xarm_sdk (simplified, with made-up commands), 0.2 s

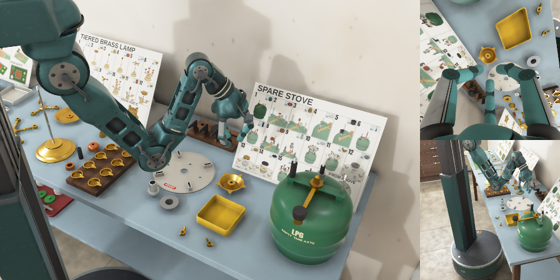R 485 0 231, 9 0 -100, -94 34 -9, 28, tips 0 -22 152, 19 11 152, -19 11 152. Base. Camera 113 -849 928, 27 75 -61, 94 -34 0
arm.set_servo_cartesian([484.8, -0.2, 230.6, -175.0, 1.6, -109.6])
arm.set_gripper_position(159)
arm.move_thumb(0.0, -22.2, 152.1)
arm.move_index(19.2, 11.1, 152.4)
arm.move_middle(-19.0, 11.0, 152.4)
base.move(0.0, 0.0, 0.0)

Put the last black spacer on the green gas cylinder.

arm.set_servo_cartesian([445.4, 43.4, 207.0, -176.0, 1.7, -104.2])
arm.set_gripper_position(157)
arm.move_thumb(0.0, -21.6, 152.1)
arm.move_index(18.9, 11.0, 152.3)
arm.move_middle(-18.8, 10.9, 152.4)
